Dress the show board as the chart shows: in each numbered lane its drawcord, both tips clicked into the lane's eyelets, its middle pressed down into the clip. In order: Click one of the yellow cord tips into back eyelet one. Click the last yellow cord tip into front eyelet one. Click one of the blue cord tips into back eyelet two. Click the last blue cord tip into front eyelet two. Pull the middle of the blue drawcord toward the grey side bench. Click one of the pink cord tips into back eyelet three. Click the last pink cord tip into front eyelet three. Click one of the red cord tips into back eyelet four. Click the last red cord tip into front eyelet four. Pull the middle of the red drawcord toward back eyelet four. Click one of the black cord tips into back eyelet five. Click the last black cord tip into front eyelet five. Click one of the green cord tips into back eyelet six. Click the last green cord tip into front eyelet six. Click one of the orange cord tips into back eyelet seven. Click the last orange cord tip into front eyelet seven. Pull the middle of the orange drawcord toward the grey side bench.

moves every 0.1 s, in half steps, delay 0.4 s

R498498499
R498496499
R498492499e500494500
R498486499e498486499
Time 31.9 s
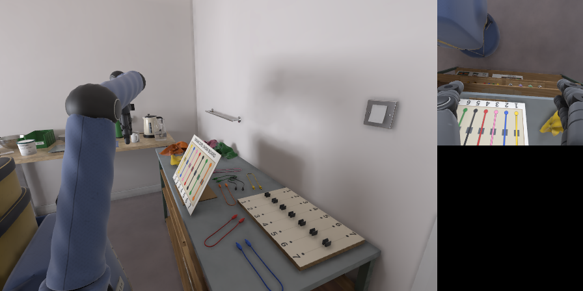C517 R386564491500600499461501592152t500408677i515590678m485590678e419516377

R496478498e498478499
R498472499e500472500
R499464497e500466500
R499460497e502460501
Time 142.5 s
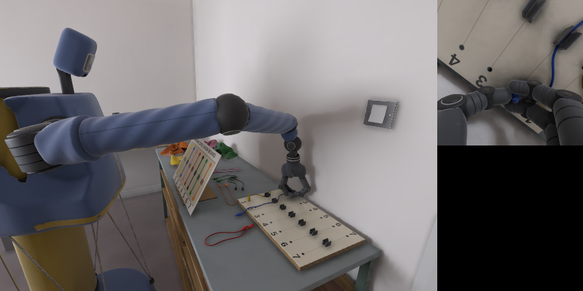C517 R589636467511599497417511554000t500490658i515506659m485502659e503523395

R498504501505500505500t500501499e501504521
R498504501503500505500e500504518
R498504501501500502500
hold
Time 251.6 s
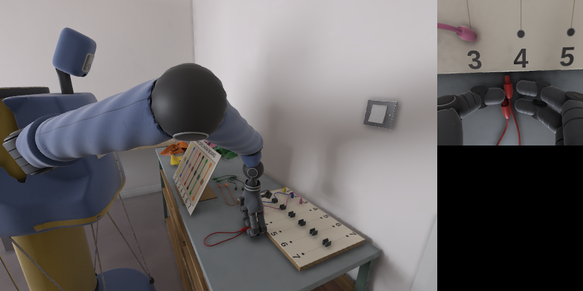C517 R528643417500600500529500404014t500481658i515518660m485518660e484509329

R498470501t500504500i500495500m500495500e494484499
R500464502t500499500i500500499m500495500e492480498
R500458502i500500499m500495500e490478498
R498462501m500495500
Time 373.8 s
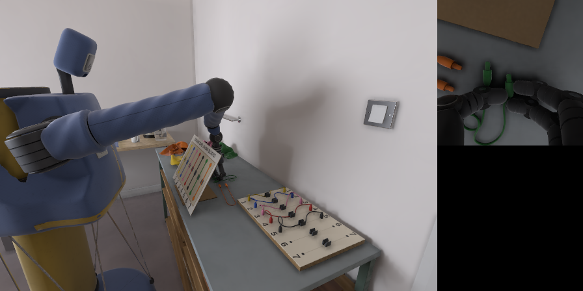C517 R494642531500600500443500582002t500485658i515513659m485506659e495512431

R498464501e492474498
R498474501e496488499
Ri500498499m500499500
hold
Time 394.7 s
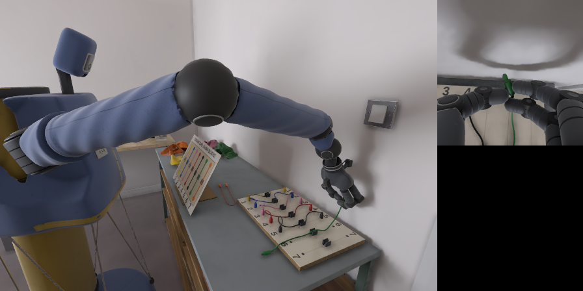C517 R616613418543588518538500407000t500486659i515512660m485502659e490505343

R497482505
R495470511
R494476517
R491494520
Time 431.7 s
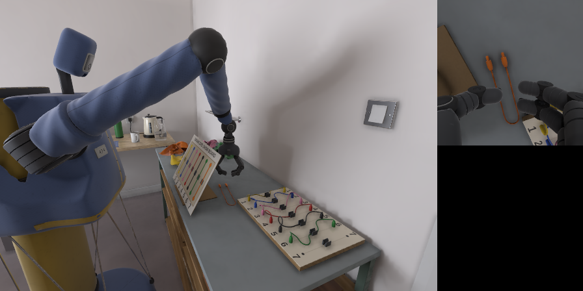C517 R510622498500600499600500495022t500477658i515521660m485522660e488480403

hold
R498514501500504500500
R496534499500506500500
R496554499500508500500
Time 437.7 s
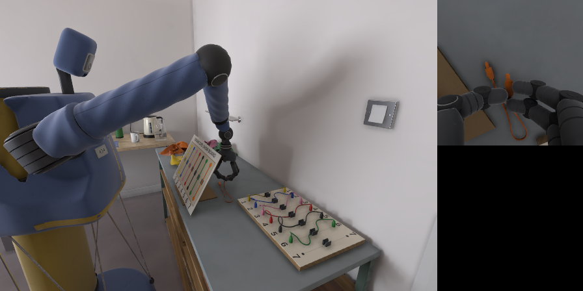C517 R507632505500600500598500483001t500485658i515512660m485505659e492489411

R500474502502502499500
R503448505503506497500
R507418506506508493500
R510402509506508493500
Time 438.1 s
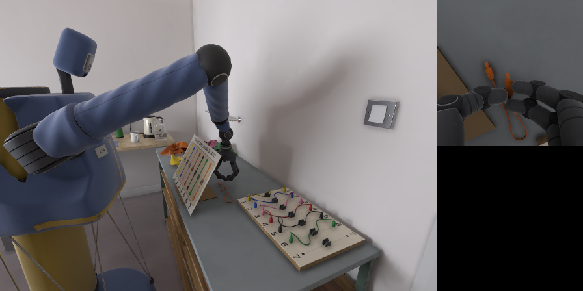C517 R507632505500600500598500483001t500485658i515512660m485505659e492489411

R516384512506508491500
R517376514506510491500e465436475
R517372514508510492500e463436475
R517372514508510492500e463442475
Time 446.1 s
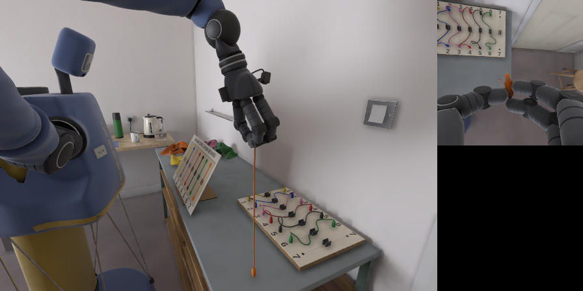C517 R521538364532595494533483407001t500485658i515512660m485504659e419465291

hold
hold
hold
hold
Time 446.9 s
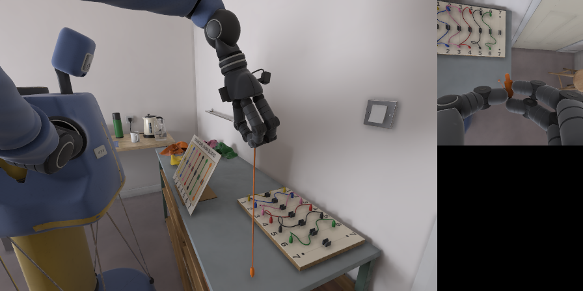C517 R521538364532595494533483407001t500485658i515512660m485504659e419465291

R586518537506498501500e559500539
R593524541508498500500e562504542
R594536539508498500500e567514539
R590546538506498499500e569522537
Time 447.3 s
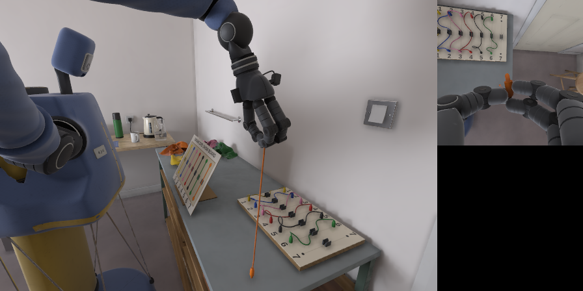C517 R530540367531595496534485407001t500485658i515512660m485504659e424464295

R584558534506498499500e570530533
R578568533506498501500e569536531
R575572530508498502500e567540530
R573574530506498501500
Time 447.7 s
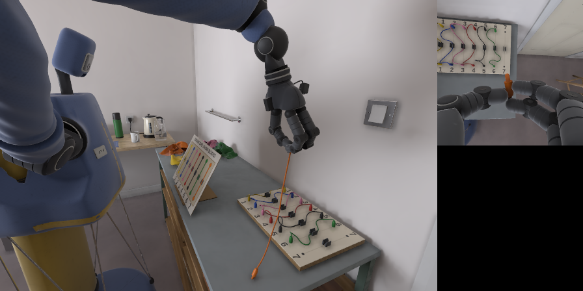C517 R550546375529596501535491407001t500485658i515512660m485504659e437464305

R567570528506498501500
R561562527506498501500
R547548519e548550515
R534532514504500499500e538552505
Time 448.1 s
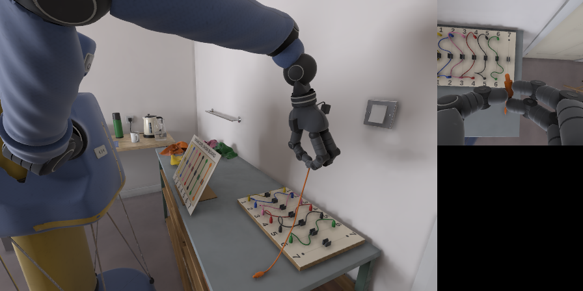C517 R567561382526596506537496407001t500485658i515512660m485504659e452469314

R515514508e523538497
R503502505
hold
hold
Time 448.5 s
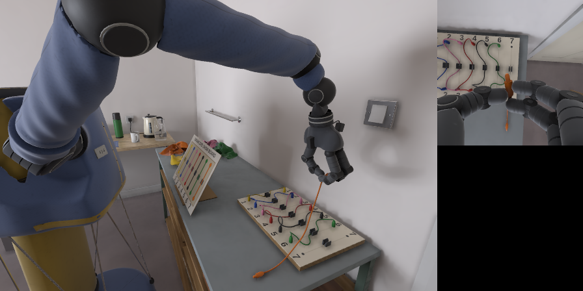C517 R579574387524597509538499407001t500485658i515512660m485504659e464477321

hold
hold
R498498501
hold
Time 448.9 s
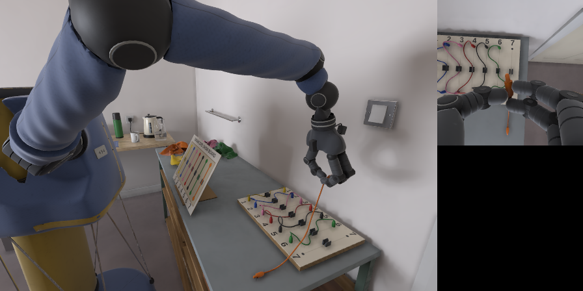C517 R580575388524597510538500407001t500485658i515512660m485504659e466481321

hold
hold
hold
hold
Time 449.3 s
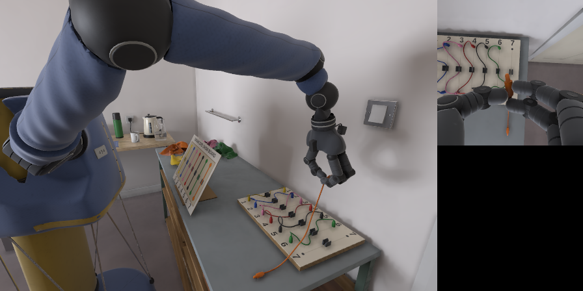C517 R581575388524597510538500407001t500485658i515512660m485504659e466481321

hold
hold
hold
hold
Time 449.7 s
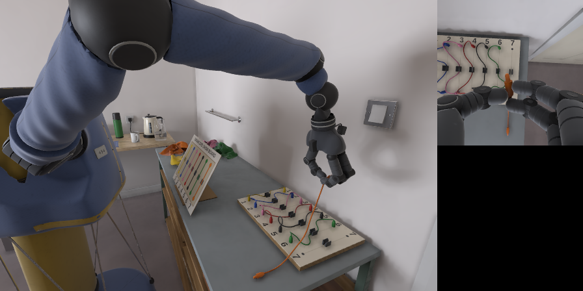C517 R581575388524597510538500407001t500485658i515512660m485504659e466481321

hold
R518506510501500496500
R541516518502500492500
R563526527502500490500
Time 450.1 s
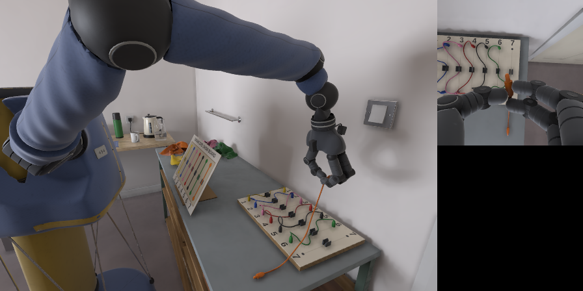C517 R581575388524597510538500407001t500485658i515512660m485504659e466481321

R577532533505500487500
R584536536506500485500
R584536534506500483500
R584534534506500483500
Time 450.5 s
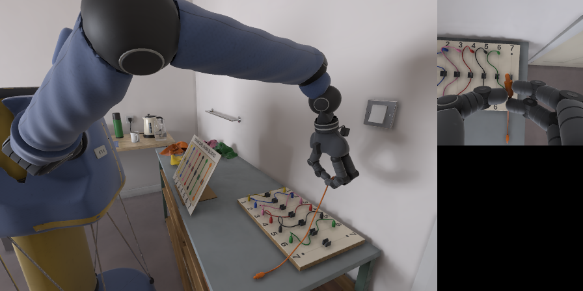C517 R586578390527596511538500407001t500485658i515512660m485504659e469483322

R580534534506500483500
R571536531506500485500
R558542524505500487500
R539552518
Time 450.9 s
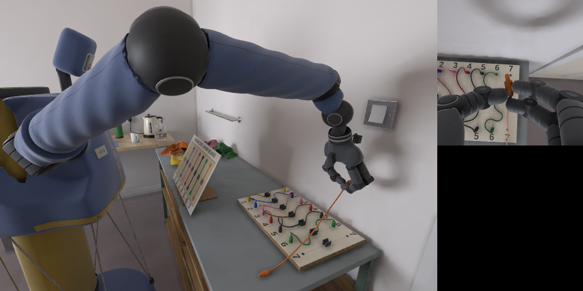C517 R605586397535592515538500407001t500485658i515512660m485504659e477490330

R524560510501502494500
R511566507
R501564502
R498550501
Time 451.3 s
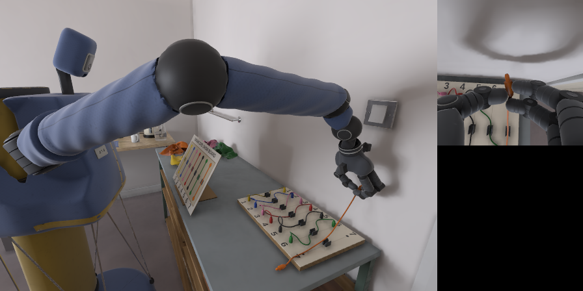C517 R620595403543589518538501408000t500485658i515512660m485504659e485499337

R496536501500500500500e510520509
R496516501e510512511
R498502501
hold
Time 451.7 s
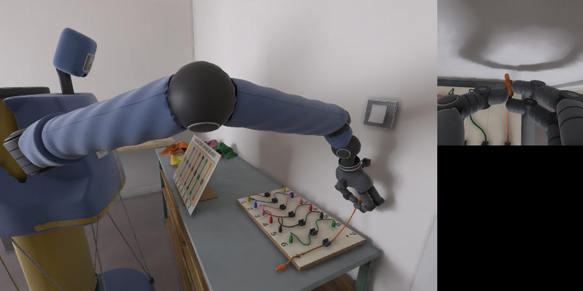C517 R622609404544588518537500407000t500485658i515511660m485504659e488507338

hold
hold
hold
hold
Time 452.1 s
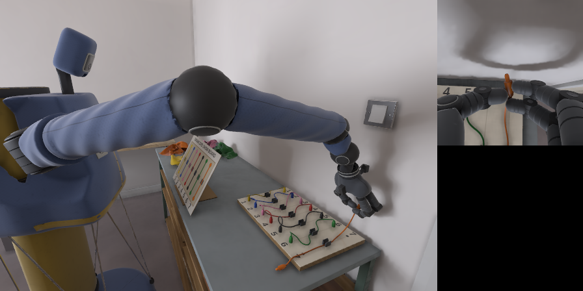C517 R622613404544588518537500407000t500485658i515511660m485504659e489509338

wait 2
R493500504501506502500
R489504510503514507500
R484508515507522512500
R479510518511530513500
R473514518517540516500
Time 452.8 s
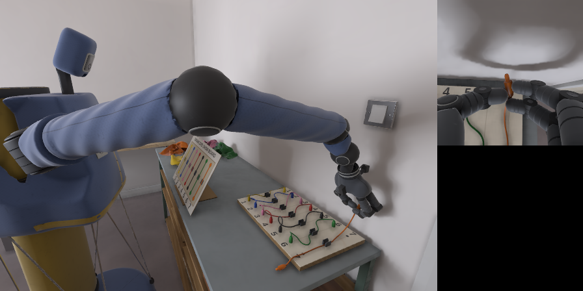C517 R622613404544588518537500407000t500485658i515511660m485504659e489509338

R470516522521546517500
R470518524523548516500
R470520522523548514500
R473516518525550516500
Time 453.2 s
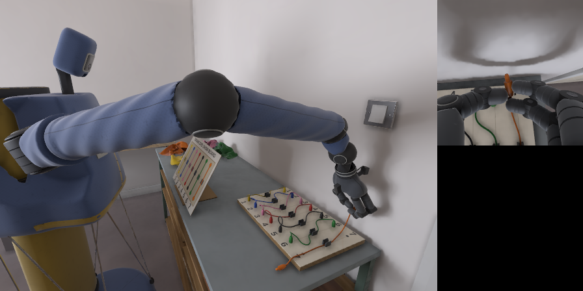C517 R619615406540590516523508403000t500485658i515512660m485504659e490511340

R478514515524552520500
R487508511524554522500
R489506510525554524500
R492506508527554523500
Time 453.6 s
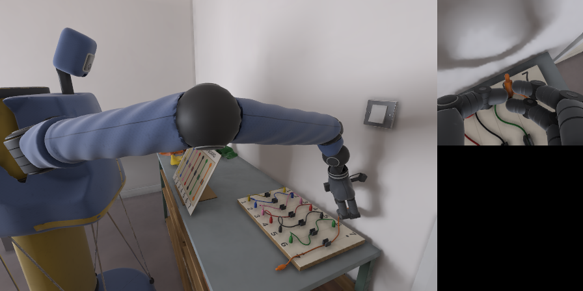C517 R613620411535592518487524404000t500485658i515512660m485504659e491517338

R490508506528554521500
R490506506531554518500
R491506504531554516500
R496508499533552516500
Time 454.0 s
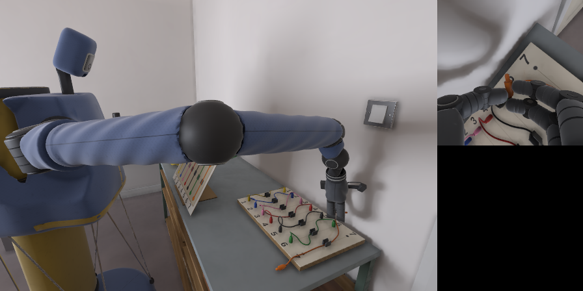C517 R610622413529593522447535423001t500485658i515512660m485504659e492524337

R500508498533548518500
R508510492532542522500
R513510489533534524500
R516510485536530523500
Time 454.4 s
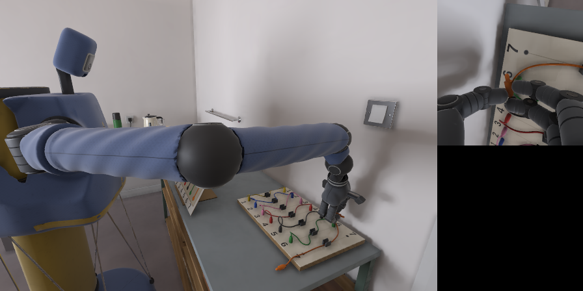C517 R608625414526591531418538458001t500485658i515512660m485504659e491533332

R516510485534530520500
R513510487533526516500
R509508488530520511500
R506506491523516508500
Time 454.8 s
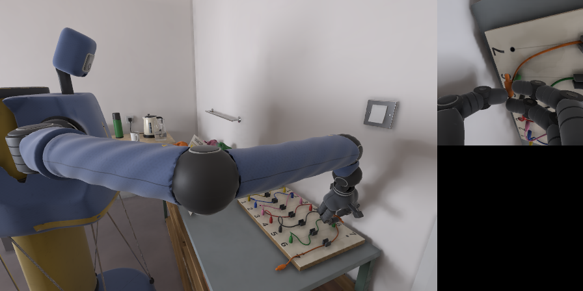C517 R610627413524586544404529495001t500485658i515512660m485504659e490542328

R503500495514510503500
R500498500506504499500
R498496500502502499500
R498498501
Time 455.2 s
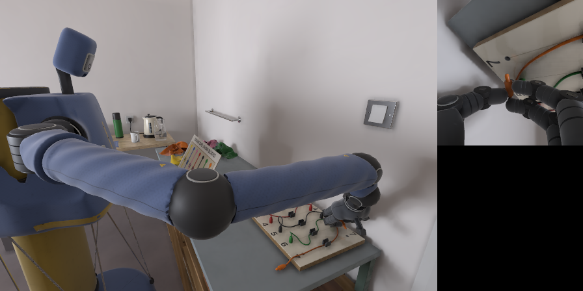C517 R613630410523577559403515518001t500485658i515512660m485504659e488552325

hold
R497498503502500500500
R498498501504498501500
R496500499507494504500
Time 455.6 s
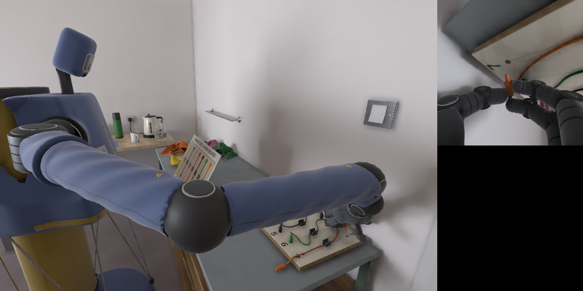C517 R614630410524574563404512524001t500485658i515512660m485504659e486556322

R496500499509492504500
R496502499509494504500
R496500499509494506500
R496500499509494506500
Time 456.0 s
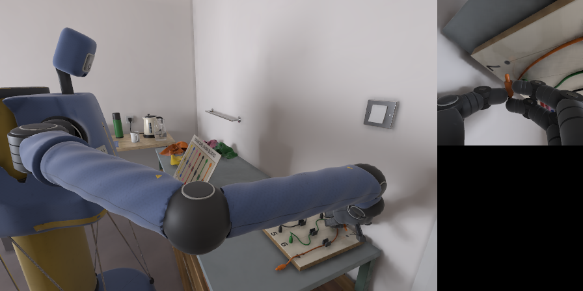C517 R614630409524573564403511524001t500485658i515512660m485504659e486556322

R496500499509492504500
R497502497509492504500
R497502495509494504500
R499504496507496504500
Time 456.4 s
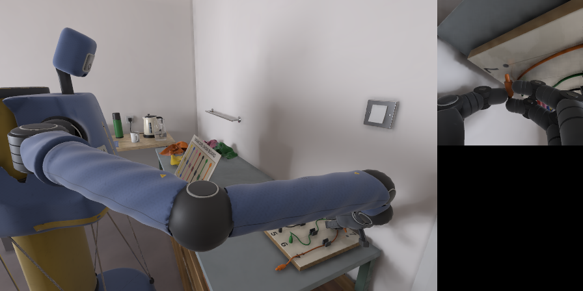C517 R614631409518569570402506519000t500485658i515512660m485504659e488557326

R497508493
R497506493
hold
hold
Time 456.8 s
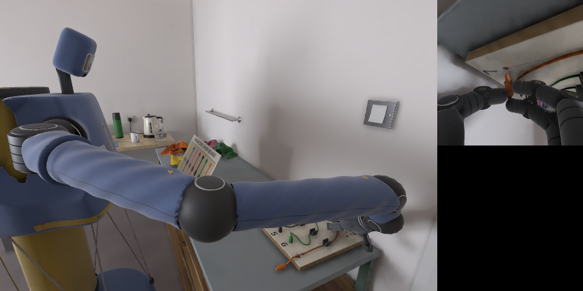C517 R614632408512565575401501515000t500485658i515512660m485504659e490557331

hold
hold
hold
hold
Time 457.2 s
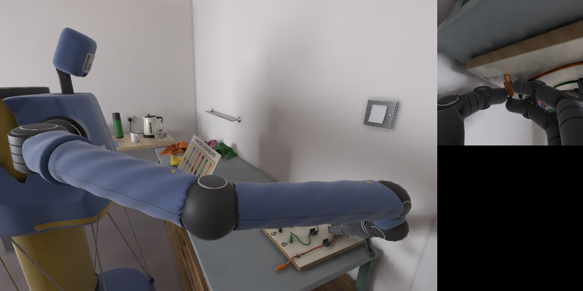C517 R614634407511564576401500514000t500485658i515512660m485504659e491558332

hold
R496498499
R497498495
R496498491
R496496489
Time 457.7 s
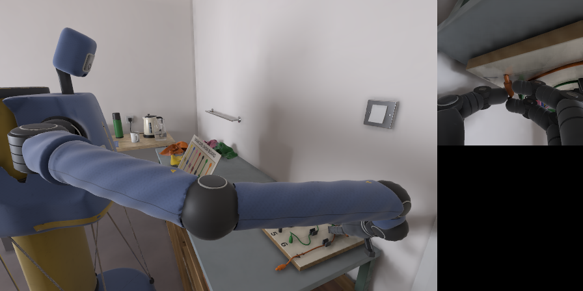C517 R614634407511564576401500514000t500485658i515512660m485504659e491558332

R497496487
R499498487
R499498487
R497500487
